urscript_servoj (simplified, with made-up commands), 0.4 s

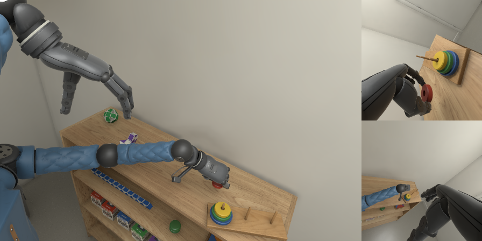R joints 161 -24 -76 11 -88 113 -142, 409 68 483, 3 0 -100, 100 0 3, 96, tips 17 -13 122, 29 106 123, 6 107 125, -18 107 121. L joints 85 15 -47 60 34 -67 -17, 781 175 89, 43 37 -83, -76 64 -11, 25, tips 16 -15 123, 26 -70 125, 6 -44 66, -13 -41 59. Torso joints 317. Camera 482 -347 724, 20 81 -55, 98 -19 8
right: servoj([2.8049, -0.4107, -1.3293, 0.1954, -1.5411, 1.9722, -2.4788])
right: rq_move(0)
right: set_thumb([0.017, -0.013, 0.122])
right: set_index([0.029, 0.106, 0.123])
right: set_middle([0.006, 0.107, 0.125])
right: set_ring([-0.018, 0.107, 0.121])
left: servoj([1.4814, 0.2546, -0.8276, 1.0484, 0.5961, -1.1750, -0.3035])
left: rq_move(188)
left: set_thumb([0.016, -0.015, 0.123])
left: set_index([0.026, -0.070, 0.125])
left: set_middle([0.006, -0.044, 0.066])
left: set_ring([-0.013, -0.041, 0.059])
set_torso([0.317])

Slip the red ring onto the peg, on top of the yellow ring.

right: servoj([2.8051, -0.4122, -1.3293, 0.1936, -1.5413, 1.9717, -2.4792])
left: servoj([1.5558, 0.0834, -0.8578, 0.9646, 0.5230, -1.2287, -0.2089])
left: rq_move(229)
left: set_thumb([0.018, -0.021, 0.124])
left: set_index([0.026, -0.065, 0.124])
